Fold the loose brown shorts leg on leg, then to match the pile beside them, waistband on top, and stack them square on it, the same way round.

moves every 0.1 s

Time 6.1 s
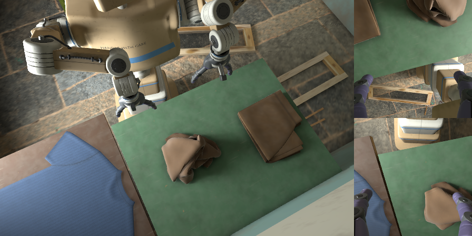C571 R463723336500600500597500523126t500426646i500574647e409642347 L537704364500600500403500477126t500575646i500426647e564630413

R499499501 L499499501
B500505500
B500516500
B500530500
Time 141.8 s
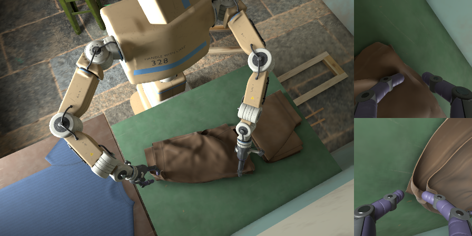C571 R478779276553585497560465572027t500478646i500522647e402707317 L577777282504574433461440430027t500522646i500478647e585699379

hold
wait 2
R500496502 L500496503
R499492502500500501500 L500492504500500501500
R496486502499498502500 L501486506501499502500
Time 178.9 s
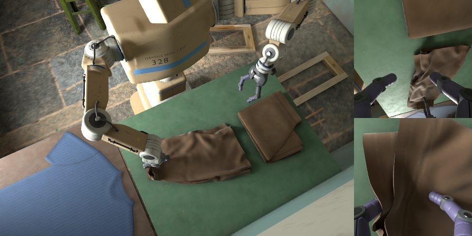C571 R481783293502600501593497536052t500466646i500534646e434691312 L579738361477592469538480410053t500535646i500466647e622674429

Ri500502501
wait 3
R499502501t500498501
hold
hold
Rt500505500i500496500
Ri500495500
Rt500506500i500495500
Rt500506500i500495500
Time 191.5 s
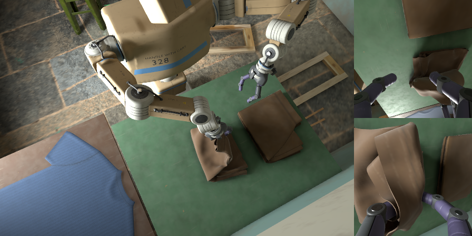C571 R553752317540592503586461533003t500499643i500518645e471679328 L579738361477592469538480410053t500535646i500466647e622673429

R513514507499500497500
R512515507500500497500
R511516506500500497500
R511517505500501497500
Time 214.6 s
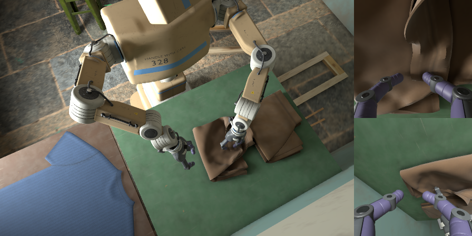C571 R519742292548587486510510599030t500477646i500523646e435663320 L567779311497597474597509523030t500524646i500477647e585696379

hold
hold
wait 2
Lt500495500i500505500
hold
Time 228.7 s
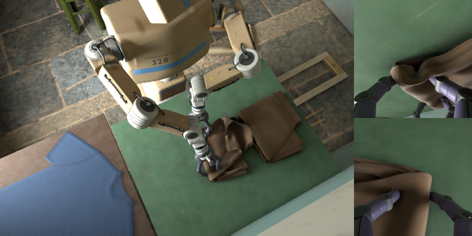C571 R544783283538577448413511453046t500470646i500532646e472699325 L530782327507584447599489496042t500533647i500475647e570695374

R499502500t500506499 L499501501i500506500
Rt500506499 Li500506500
R498502500500500500500t500506499 Li500506499
L499502500i500507499
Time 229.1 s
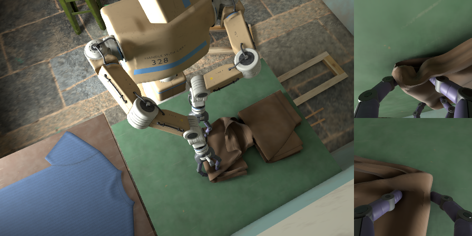C571 R545783283538577448413511453042t500475646i500533646e472699325 L530782327507584447599489496036t500533647i500481647e570695374

Rt500505500 Li500506499
R499503500t500501500 L499501501i500506500
Rt500511497i500484497 Li500505500
R498502500t500521492i500469491 Li500506500
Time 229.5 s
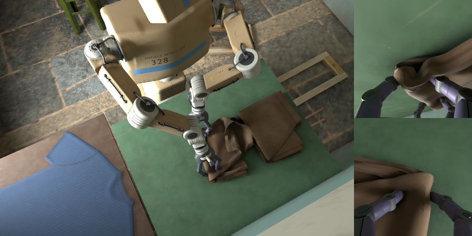C571 R545783283538577448413512453033t500478646i500527645e472699325 L530783327507584447599489496032t500533647i500485647e570695374

Rt500527488i500462485 Li500506499
R498502500t500525489i500469486 Li500507499
Rt500519492i500478490 L499502501i500507499
Ri500479491 Li500507499
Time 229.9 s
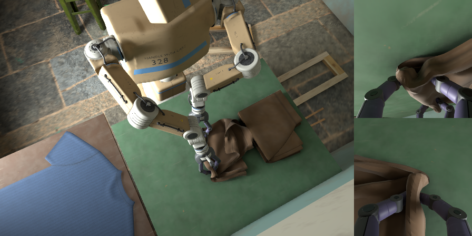C571 R545783283538577448413512453005t500491642i500512641e472699325 L530783327507584447599489496028t500534646i500489647e570695374

R498502500t500518492i500478490 Lt500499499i500507499
R498503499t500519491i500476489 Li500507499
Lt500499500i500507499
Rt500519491 Lt500500501i500507499
R497502499i500475488 Lt500499500i500504498
Rt500520490i500475487 Lt500488498i500518491
R498503499i500474487 Lt500477494i500530481
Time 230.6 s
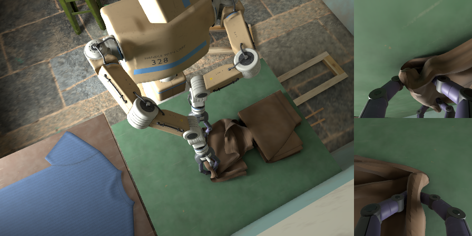C571 R545783283538577448413512453005t500491643i500512643e472699325 L530783327507584447599489496024t500534646i500494647e570695374

Lt500471491i500536475
Li500530479
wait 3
R497502500 Lt500475492
L498503501
R498503499t500521489
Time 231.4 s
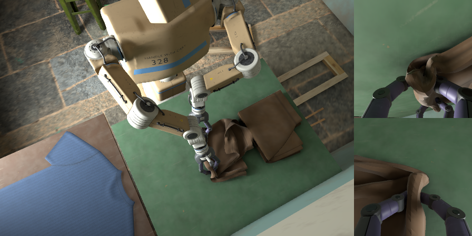C571 R545783283538577448413512453004t500491643i500512643e472699325 L531783326507584446599489496009t500529645i500503642e570695374

L498502502
hold
Ri500473486
hold
R497503500
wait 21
R498499499 L499499502500502502500
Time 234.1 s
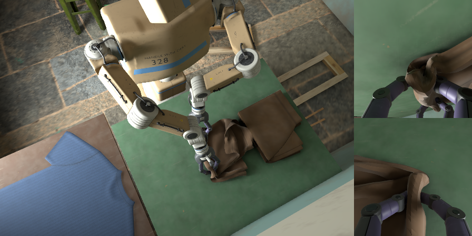C571 R545783283538577448413512453004t500491643i500512643e472699325 L530782327507584446599489495009t500529645i500503642e570695374

R498494499500501500500 L500494502500503502500
R498487498499502500500 L501487501500503502500
R499480498499503499500 L502481500500504502500
R501476498499503498500t500518491i500476488 L505478500499504502500i500526482
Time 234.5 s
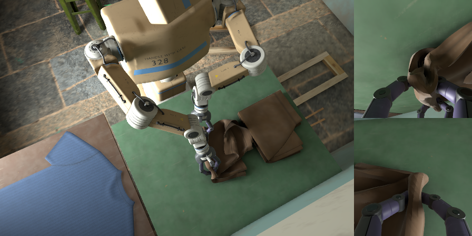C571 R545777282538576447411513455004t500492644i500512643e471696325 L532777326502584446599491490006t500527645i500505642e574692375

R502477499499502497500t500513495i500484494 L506478501499503502500
R503478498498502497500t500508497i500491497 L508478500500503502500
R504478497497502497500i500490497 L509478499t500476491i500526481
R506479497497502497500t500509496i500489496 L510479500500502501500
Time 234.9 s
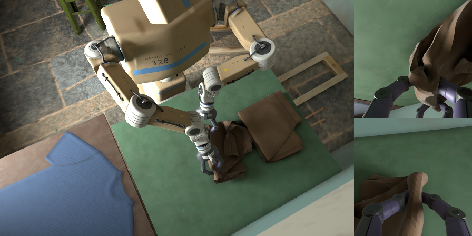C571 R547768281539572443411515457005t500492645i500513644e471691325 L535768326498584445599494487006t500527645i500505642e581686378

R506479497497502497500 L510480500500502502500i500526481
R506483498497502498500 L509484500
R504489499498501498500t500510496i500488496 L506489500501500501500
R501494500 L502494500
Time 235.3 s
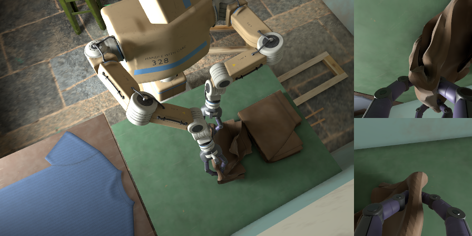C571 R549762280540569440410517459005t500492645i500513644e472688326 L539762325495584446599496485006t500527645i500505642e587682381

Rt500512494i500485494
Rt500515493i500481492
Rt500518491i500477489
Rt500520489i500474487
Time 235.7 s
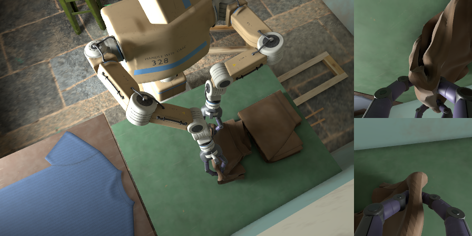C571 R549762280540569440410517459004t500492645i500513644e472688326 L539762325495584446599496485006t500527645i500505642e587682381

Rt500522487i500471484
Rt500523487i500469483
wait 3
R499496499 L500496501500501500500
R498493498499501499500 L501493499500502500500
R497488496498502498500 L502488496500503500500e503491504
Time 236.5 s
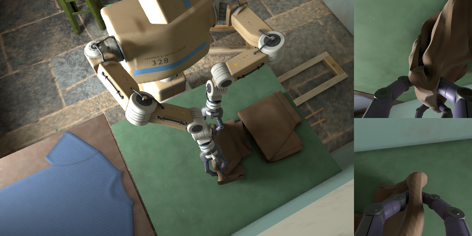C571 R549761279540568439410517459004t500493645i500513644e471688326 L539760324494584446599496483006t500527645i500505642e588681382

R497484493498503497500 L503483494501503500500e503488505
R497479491497503497500 L504479491501504500500
R496475490497503497500t500518491i500476489 L506476489501506500500
R496474489497504496500t500512494i500485494 L506474489501506500500
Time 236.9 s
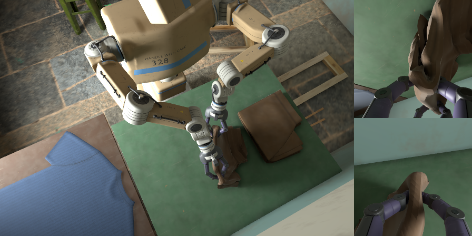C571 R548753275541565435409519462004t500493645i500513644e469684325 L541753320491585448597496477006t500527645i500505642e590676385

R496475489497504496500t500510496i500487496 L505473489500506500500
R496474489496504496500t500510495i500487495 L505473489500506500500
R496474490496503496500t500513494i500483493 L505474489500506500500
R496474490497503495500t500516492i500479491 L506474489500505500500
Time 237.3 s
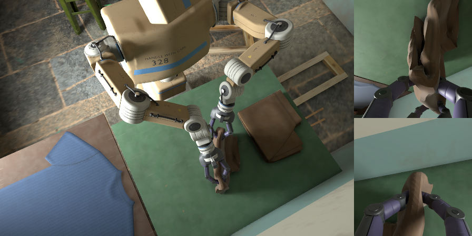C571 R547740269541558430409523467005t500492646i500513645e467680325 L544740314486585450594497467006t500527645i500505642e591671387

R496474489497503495500t500518490i500476488 L506474488500506500500
R496475489497503496500t500520489i500472486 L505474489500506500500
R496474489496504495500t500523487i500470483 L505473489500506500500
R496474490496504495500t500524486i500468482 L506474489500506500500
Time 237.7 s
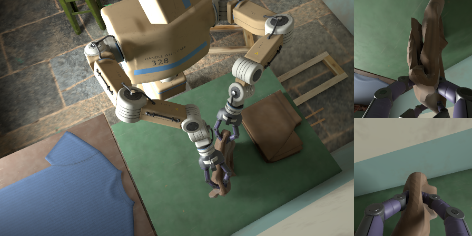C571 R545730264541552425409528470004t500493645i500513645e465676325 L547730309481585452591497459006t500527645i500505642e590667389

R496474490496503495500 L506474489500506500500
R496475490497503496500 L505475489500505500500
R496474489497503495500 L505474489500505500500
R496478491497502496500 L505477491499505500500
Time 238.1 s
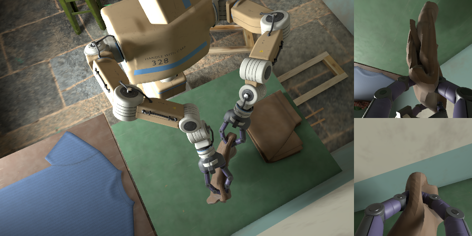C571 R544719258541546421410533473003t500493645i500513645e463672325 L549719303476585454587498452006t500527645i500505642e585663388

R496482493497502497500 L504481493499504500500
R498486495498502497500 L502487496500503500500i500527480
R498491498 L501491498
R498496500499500499500
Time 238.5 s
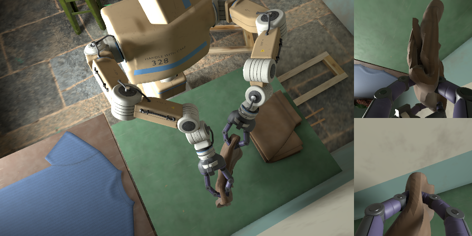C571 R543715256540543419410535474003t500493645i500513645e462671325 L550715301474585455586498448005t500527645i500505642e581661387

R499498501
hold
hold
hold
